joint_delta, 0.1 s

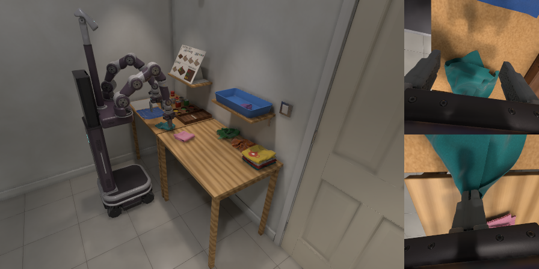R joints 6 44 3 121 0 8 73, 411 -229 59, 6 -1 -100, 98 17 6, 2. L joints -30 24 28 96 0 33 -58, 393 -3 127, -1 1 -100, 100 3 -1, 94. Torso joints 682. Base. Camera -290 -1768 951, 48 72 -50, 84 -54 2

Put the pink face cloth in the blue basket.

R500500500500501501499499 L493512496487502504504500 B500500500
